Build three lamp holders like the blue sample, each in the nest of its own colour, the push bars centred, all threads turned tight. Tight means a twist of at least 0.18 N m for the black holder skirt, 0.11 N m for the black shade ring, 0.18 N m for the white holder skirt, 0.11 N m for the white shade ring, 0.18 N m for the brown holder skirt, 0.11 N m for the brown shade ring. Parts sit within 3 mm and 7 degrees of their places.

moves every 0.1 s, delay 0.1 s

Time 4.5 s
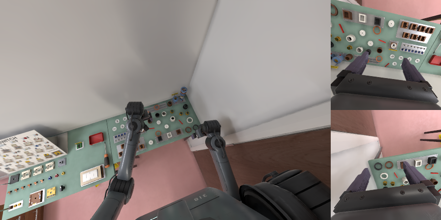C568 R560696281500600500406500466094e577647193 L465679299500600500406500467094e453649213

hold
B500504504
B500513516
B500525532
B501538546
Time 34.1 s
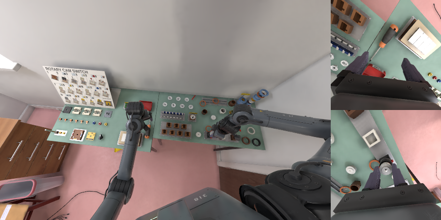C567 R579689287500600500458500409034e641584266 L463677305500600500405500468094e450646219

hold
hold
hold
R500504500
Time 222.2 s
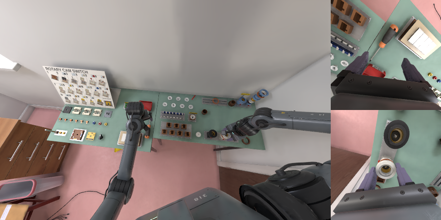C567 R600686284500600500467500594054e644559263 L463677305500600500405500468094e450646219

hold
hold
R499502499
R499503499500504500500
R499502500500522500500
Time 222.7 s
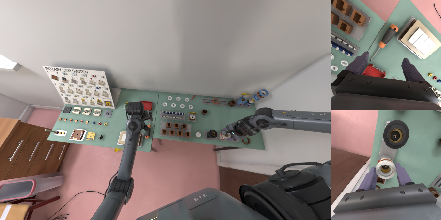C567 R598689283500600500467500594054e642562263 L461680304500600500406500467094e448649218

R499501500500542500500
R499501500500550500500
R499501500500551500500
R499501500500552500500
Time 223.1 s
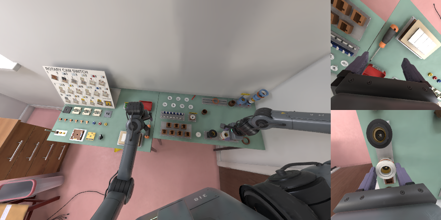C567 R600687284500600500528500596054e644560263 L463677305500600500405500468094e450646219

R499501500500552500500
R499501499500552500500
R499501499500552500500
R499501499500552501500
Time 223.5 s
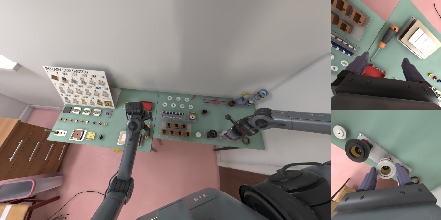C567 R600687284500600500588500547054e645561262 L463677305500600500405500468094e450646219

R499501499500552501500
R499501499500552501500
R499501499500552500500
R499501500499552500500
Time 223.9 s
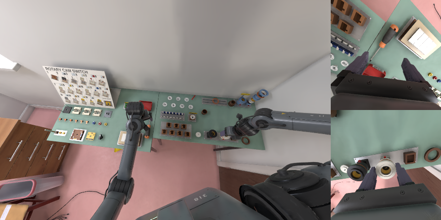C567 R600687284500600501595500470054e645561262 L463677305500600500405500468094e450646219

R499501500499552501500
R499501500500552501500
R499501499500552501500
R499501500500552500500
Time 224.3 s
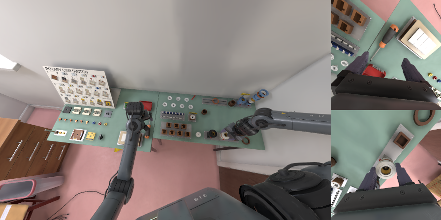C567 R600687284500600500545500411054e645561262 L463677305500600500405500468094e450646219

R499501500500552500500
R499501500500552500500
R499501500500552501500
R499502500500552501500
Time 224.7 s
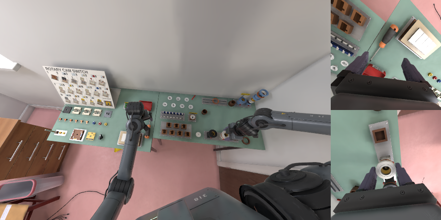C567 R600687284500600500468500405054e645561261 L463677305500600500405500468094e450646219

R499502500500552501500
R499501500500552500500
R499502500500551500500
R499502500500552501500
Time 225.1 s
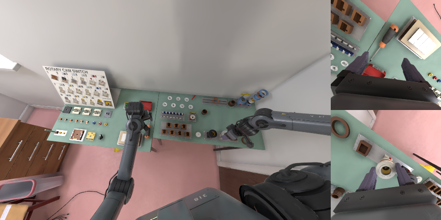C567 R600687284500600500410500456054e645562261 L463677305500600500405500468094e450646219

R499502500500552501500
R499502500500552500500
R499502500500549500500
R499501500500534501500
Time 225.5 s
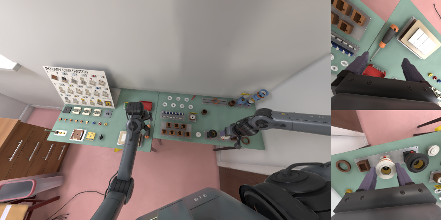C567 R600687284501600500405500533054e645562261 L463677305500600500405500468094e450646219

R499501500500517501510
R499501500500506500507
hold
hold
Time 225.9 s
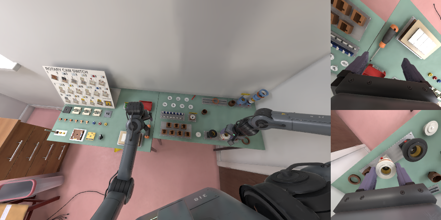C567 R600687284500600500416500555060e645562261 L463677305500600500405500468094e450646219

R500501500500496501500
R500500500500477500500
R500500500500457500500
R500500500500449500500
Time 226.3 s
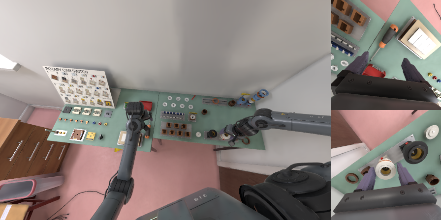C567 R600688284500600500406500533061e645562261 L463677305500600500405500468094e450646219

R501500501500447500500
R500500501500446500500
R500500500500446500500
R500500499500446500500
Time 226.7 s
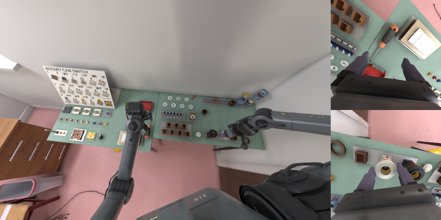C567 R598690284500600500411500454061e643565261 L461680304500600500406500467094e448649218

R500500500500446500500
R500500500500447500500
R500500500500447500500
R500500500500446500500
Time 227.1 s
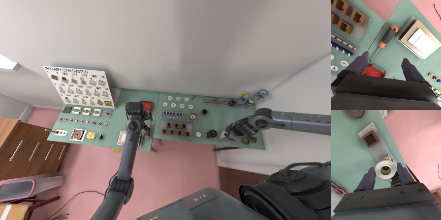C567 R598690283500600500473500404061e643565261 L461680304500600500406500467094e448649218

R500500500501446500500
R500500500501447500500
R500500500500447500500
R500500500500446500500
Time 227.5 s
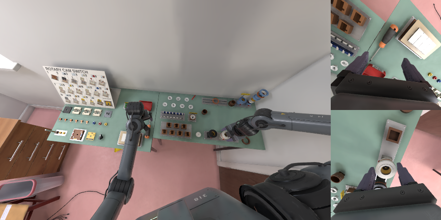C567 R600688284500600500551500414061e645561262 L463677305500600500405500468094e450646219

R500500500500446500500
R500500500500447500500
R500500500500447500500
R500500500500446500500
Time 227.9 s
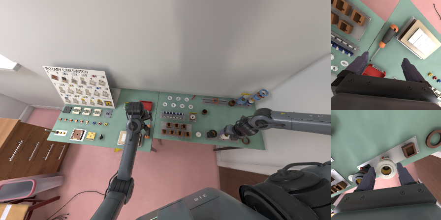C567 R597690284500600500598500479061e642564262 L461680304500600500406500467094e448649218

R500500500501446500500
R500500500501446500500
R500500500500447500500
R500500500500447500500
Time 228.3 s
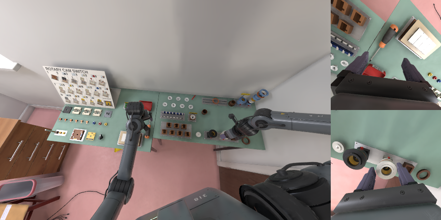C567 R598690283500600500582500558061e642564262 L461680304500600500406500467094e448649218

R500500500500446500500
R500500500500446500500
R500500500500447500500
R500500500500447500500
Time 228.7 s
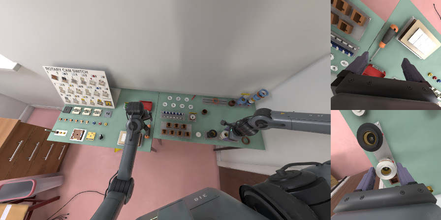C567 R597690283500600500514500599061e642563262 L461680304500600500406500467094e448649218

R500500500500449500483
R500499500500465500500
R500499500500483500500
R500499500500494500500
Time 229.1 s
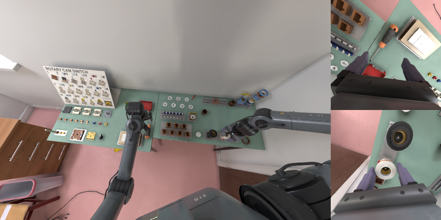C567 R598690284500600500454500589057e642563263 L461680304500600500406500467094e448649218

R500500500500498500500
hold
hold
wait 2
R500500500500523500500
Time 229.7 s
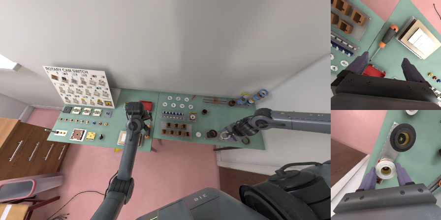C567 R598690284500600500451500587054e642563263 L461680304500600500406500467094e448649218

R500500500500546500500
R500500500500553500500
R500500500500553500500
R500500500500554500500
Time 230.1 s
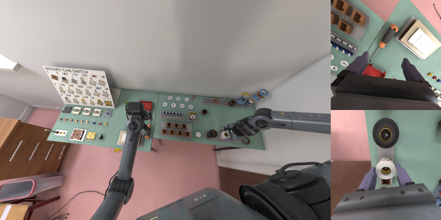C567 R600687284500600500503500600054e644560263 L463677305500600500405500468094e450646219

R500500499500554500500
R500500499500553500500
R500500499500553500500
R500500499499554500500
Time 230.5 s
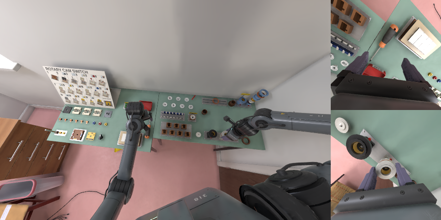C567 R600687284500600501581500558054e645561262 L463677305500600500405500468094e450646219

R500500499499554501500
R500500499500554501500
R499500499500554500500
R499500499499554500500
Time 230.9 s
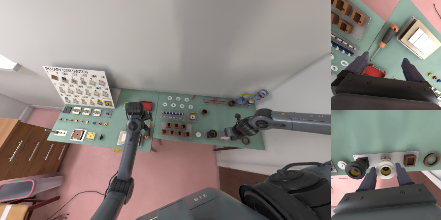C567 R600688284500600501598500480054e645561262 L463677305500600500405500468094e450646219

R499500500499553501500
R499500500500553501500
R499500500500554500500
R499500500500554500500
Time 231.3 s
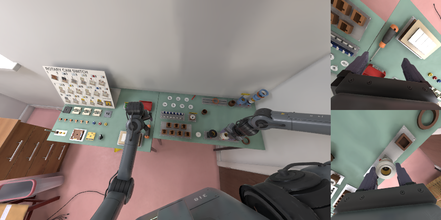C567 R600688284500600500552500415054e645562262 L463677305500600500405500468094e450646219

R499500500500554501500
R499500500500554501500
R499500500500554501500
R499500500500553501500
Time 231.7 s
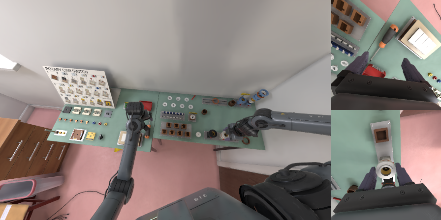C567 R598690283500600500474500404054e643565261 L461680304500600500406500467094e448649218

R499500501500553500500
R499500501500554500500
R499501501500554501500
R500501500500554501500
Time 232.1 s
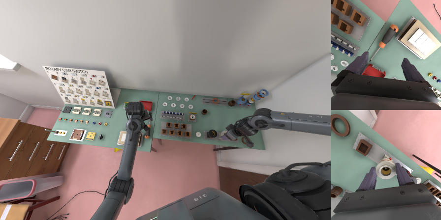C567 R598691283500600500412500453054e643565261 L461680304500600500406500467094e448649218

R500500500500554500500
R499500500500554500500
R499500500500550500500
R499500500500534501500
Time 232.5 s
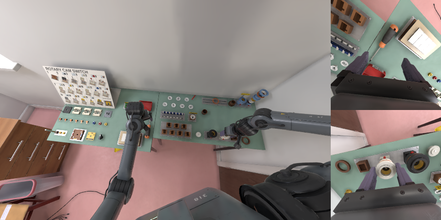C567 R598691284500600500405500532054e643566261 L461680304500600500406500467094e448649218

R500500500500517501510
R500500500500507500507
R499500500500502500500
hold
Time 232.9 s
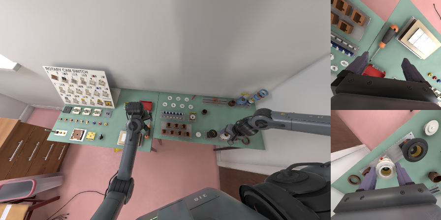C567 R598691284500600500416500555054e643566261 L461680304500600500406500467094e448649218

hold
hold
R501500500500496500500
R501500500500477500500
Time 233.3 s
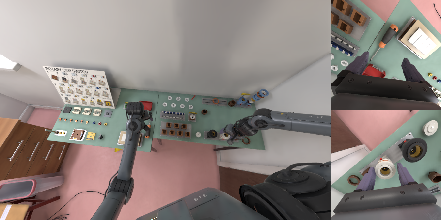C567 R597691284500600500416500554061e643565261 L461680304500600500406500467094e448649218

R500500500500457500500
R500500500500449500500
R500500500500447500500
R500500500500446500500
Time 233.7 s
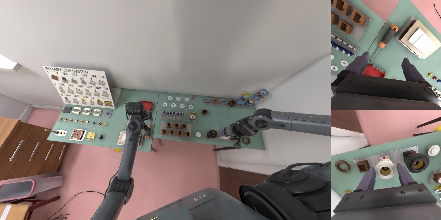C567 R598691284500600500400500494061e643565261 L461680304500600500406500467094e448649218

R500500500500446500500
R500500500500446500500
R500500500500447500500
R500500500500447500500
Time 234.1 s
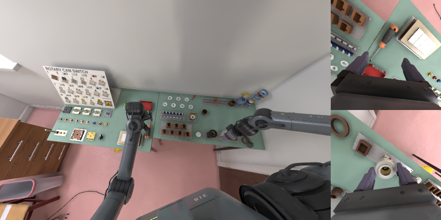C567 R598691283500600500437500423061e643565261 L461680304500600500406500467094e448649218

R500500500500446500500
R500500500500446500500
R500500500500447500500
R500500500500447500500
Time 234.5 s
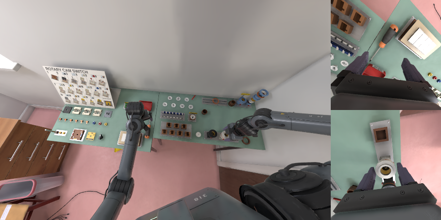C567 R598691283500600500513500401061e643565261 L461680304500600500406500467094e448649218

R500500500500446500500
R500500500501446500500
R500500500501447500500
R500500500500447500500
